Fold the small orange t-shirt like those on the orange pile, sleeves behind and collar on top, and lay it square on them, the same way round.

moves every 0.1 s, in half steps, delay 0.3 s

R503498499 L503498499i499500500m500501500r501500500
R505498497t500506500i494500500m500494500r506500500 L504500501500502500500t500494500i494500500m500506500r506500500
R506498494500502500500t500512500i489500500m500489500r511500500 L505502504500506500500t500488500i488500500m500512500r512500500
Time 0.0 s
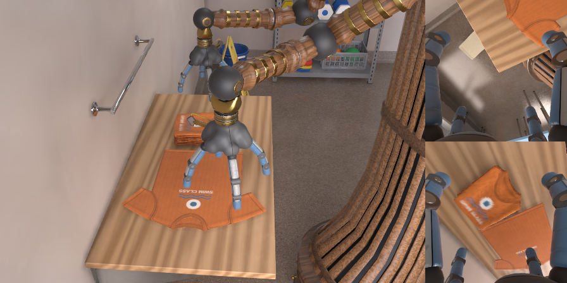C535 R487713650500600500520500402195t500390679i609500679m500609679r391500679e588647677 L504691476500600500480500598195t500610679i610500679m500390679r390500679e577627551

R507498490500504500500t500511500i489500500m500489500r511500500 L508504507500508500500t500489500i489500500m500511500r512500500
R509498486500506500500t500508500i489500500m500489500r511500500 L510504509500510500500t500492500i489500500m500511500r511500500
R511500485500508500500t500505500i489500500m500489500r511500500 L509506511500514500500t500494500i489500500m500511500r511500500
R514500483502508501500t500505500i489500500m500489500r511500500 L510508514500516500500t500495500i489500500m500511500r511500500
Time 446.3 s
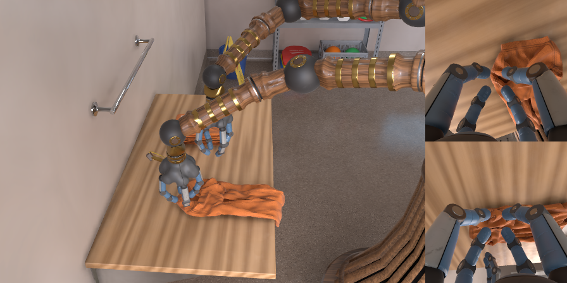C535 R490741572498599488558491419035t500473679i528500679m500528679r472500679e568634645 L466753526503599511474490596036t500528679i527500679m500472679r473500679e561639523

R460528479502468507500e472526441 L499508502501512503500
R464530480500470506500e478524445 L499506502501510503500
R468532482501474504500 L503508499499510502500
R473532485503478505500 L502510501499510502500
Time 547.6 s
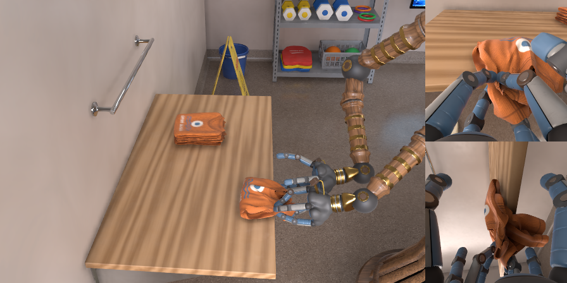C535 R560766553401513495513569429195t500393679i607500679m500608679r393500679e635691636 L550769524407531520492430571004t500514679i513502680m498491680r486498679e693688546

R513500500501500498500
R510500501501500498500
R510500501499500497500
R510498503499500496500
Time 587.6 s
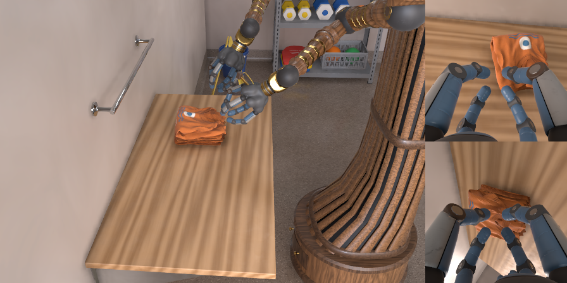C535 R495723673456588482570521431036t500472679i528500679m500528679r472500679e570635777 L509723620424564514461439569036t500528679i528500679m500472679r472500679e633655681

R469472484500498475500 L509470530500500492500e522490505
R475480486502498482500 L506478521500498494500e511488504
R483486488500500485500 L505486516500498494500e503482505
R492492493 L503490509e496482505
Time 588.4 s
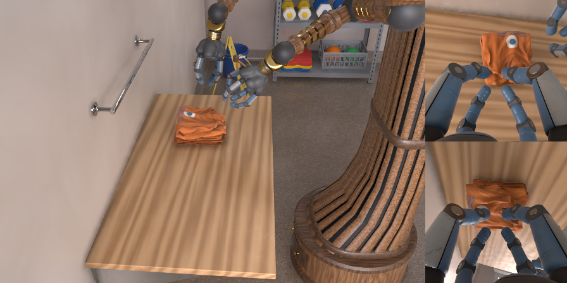C535 R486716669480596482573503432036t500472679i528500679m500528679r472500679e557623765 L511715628431571512454444569036t500528679i528500679m500472679r472500679e640647684

R518508495496500499500 L513504498
R529518494494498500500e514518515 L521504498
R536524492492498500500e517522518 L528506498501500498500
R541528490490498499500 L532508499
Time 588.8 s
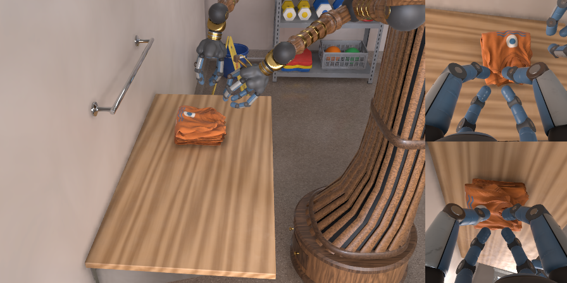C535 R489717668480596480573501432039t500470679i529500679m500529679r470500679e558624767 L513716628431571513454443569036t500528679i528500679m500472679r472500679e641647684

R540530487490498499500 L529508501
R534532485490498499500 L528506498499500497500
R531534487490498499500 L526506498
R528536484490498499500 L524506497
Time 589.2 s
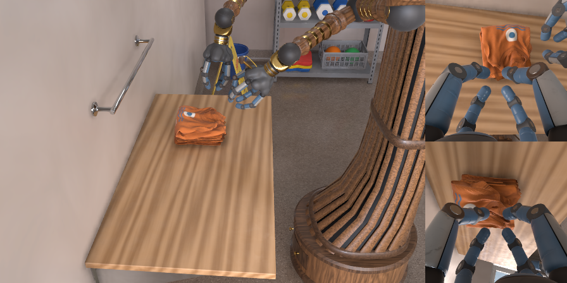C535 R496723666481595474574496433040t500470679i530500679m500530679r470500679e562630771 L518718629431572513454444569036t500528679i528500679m500472679r472500679e646648684

R524536482490498499500 L522506496501500498500
R523538480490498499500 L521506498
R519540479490498499500e513536500 L520504498
R515538478490498499500 L518504497
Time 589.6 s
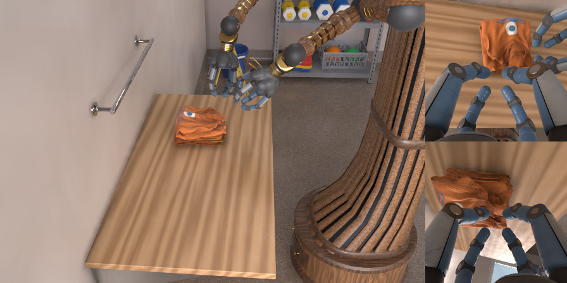C535 R502732663483592465575490435040t500470679i530500679m500530679r470500679e566639773 L524719629433573512453445569036t500528679i528500679m500472679r472500679e650647684

R514534477492498498500 L515504498
R510528482494500498500 L511502497501500498500
R507520485496500501500 L507500498
hold
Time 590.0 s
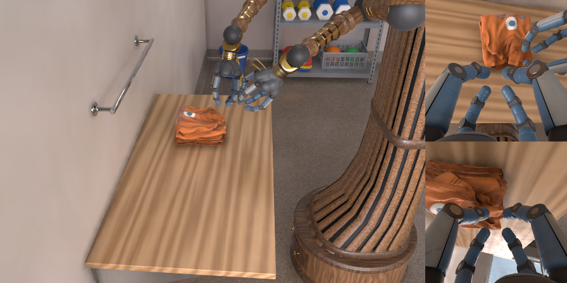C535 R505739659485590460576485437040t500470679i530500679m500530679r470500679e568646772 L527720629433573512453445569036t500528679i528500679m500472679r472500679e654647684

R503500497498500499500
L503498497
hold
R501500498
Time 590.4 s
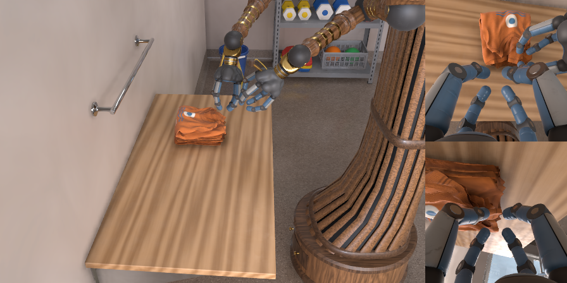C535 R506742657485589457576483437040t500470679i530500679m500530679r470500679e569649771 L527720629433573513452445569036t500528679i528500679m500472679r472500679e654647684

R501504498
R501510498
R499514496
R498518493
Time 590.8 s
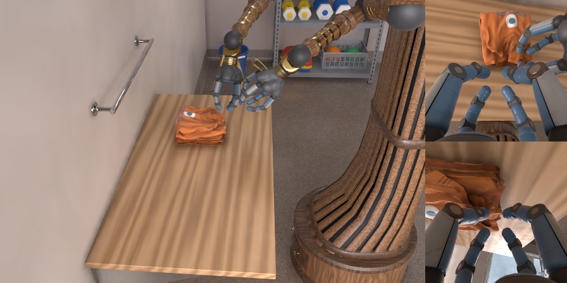C535 R506742657485589457576483437040t500470679i530500679m500530679r470500679e569650771 L527720629433573513452445569036t500528679i528500679m500472679r472500679e654647684

R499520491
R499518489
R499516489
R500516487
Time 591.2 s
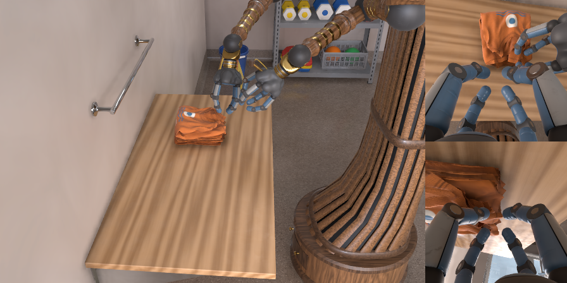C535 R505747656485589457576483437040t500470679i530500679m500530679r470500679e569652770 L527720629433573513452445569036t500528679i528500679m500472679r472500679e653647684

R500514485
R501510484
R500508485
R502506486
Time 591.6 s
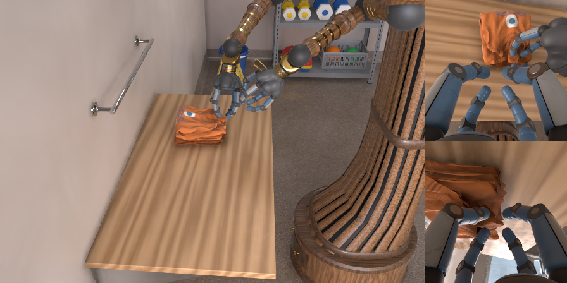C535 R504751653485589457576483437040t500470679i530500679m500530679r470500679e568655767 L527720629433573513452445569036t500528679i528500679m500472679r472500679e654647684

Ri500498500
hold
hold
Rt500504501i496499501m500495500r505500500
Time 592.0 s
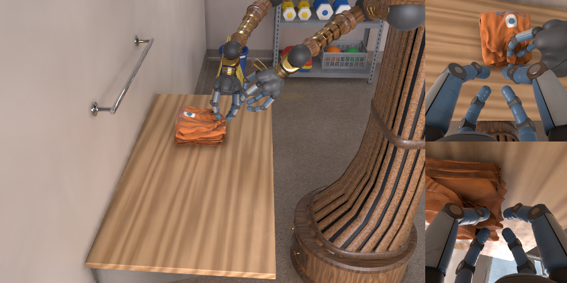C535 R504751652484589458576483437039t500471678i530501679m500530679r470500679e567656766 L527720629433573513452445569036t500528679i528500679m500472679r472500679e653647684

R501502496i496499500
Rt500504500i495499500m500494500r505500500
Rt500505500i493498500m500494500r506500500
Rt500505500i493498499m500494500r506500500
Rt500505500i493497499m500494500r506500500
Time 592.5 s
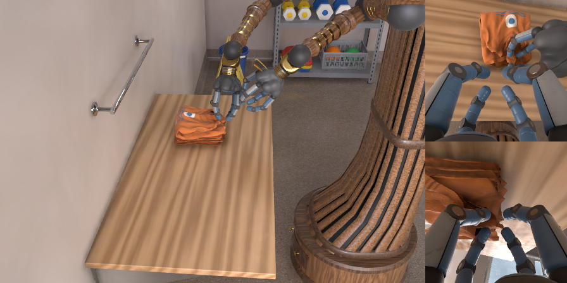C535 R504751652485589458576483437032t500474679i529502680m500526679r474500679e567656765 L527720629433573513452445569036t500528679i528500679m500472679r472500679e653647684

R501502496t500505500i492497499m500494500r506500500
Rt500505500i492497499m500494499r506500499
Rt500505500i492497499m500493499r507500499
Rt500506499i491497498m500494499r507500499
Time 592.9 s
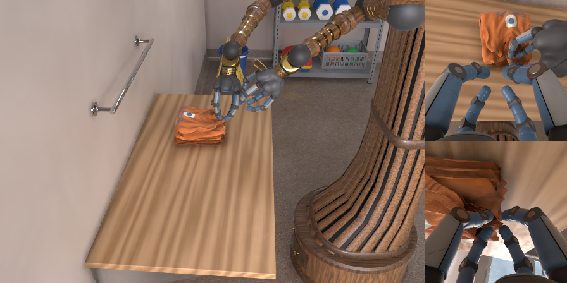C535 R504751651485589458576483437019t500480679i524503680m500519680r480500680e566656765 L527720629433573513452445569036t500528679i528500679m500472679r472500679e653647684

Rt500506499i491497498m500494499r506500499
Rt500506499i491497498m500494499r507500499
Rt500500499i491497498m500493499r508500498
Rt500500499i491497498m500492500r503500498
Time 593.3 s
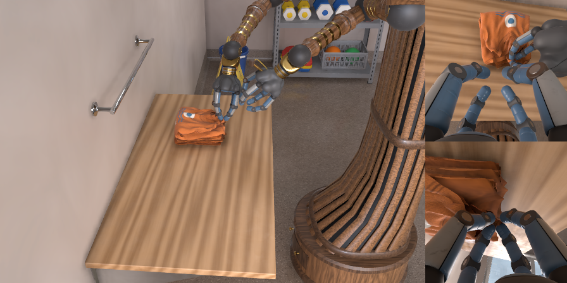C535 R504751651485589458576483437008t500486680i518503681m500513680r485500680e566656765 L527720629433573513452445569036t500528679i528500679m500472679r472500679e653647684

Ri490497498m500490500
Rt500502499i493498497m500494497r507500497
Rt500511494i481498488m501482487r520500490
Rt500520488i469498478m501470476r532500480
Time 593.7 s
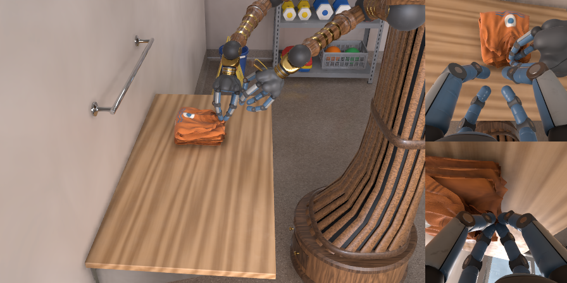C535 R504751651485589457576483437006t500485679i515502682m499511682r485500681e566656765 L527720629433573513452445569036t500528679i528500679m500472679r472500679e653647684

Rt500525484i464500472m501465471r540500471
Ri466501474
Rt500522486i470502478m501471477r536500474
Rt500516490i478503485m501478485r529500482
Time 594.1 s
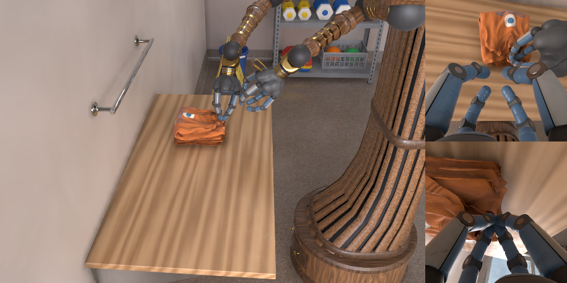C535 R504751651485589457576483437000t500487679i509498678m499505678r487500681e566656765 L527720628433573513452445569036t500528679i528500679m500472679r472500679e653647684

R501498496t500511493i484503490m501485490r522500487
hold
hold
R501500498m501484490
hold
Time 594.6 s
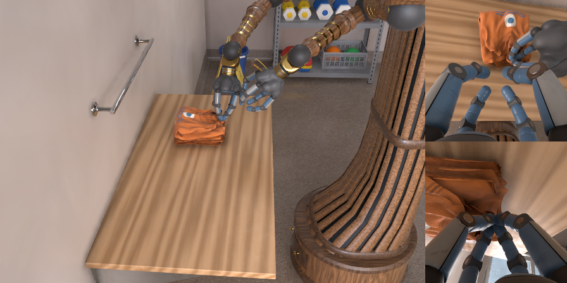C535 R504751651485589457576483437000t500487679i510498679m499505678r486500681e566656765 L527720629433573513452445569036t500528679i528500679m500472679r472500679e654647684

hold
R499500497
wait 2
R501500496
hold
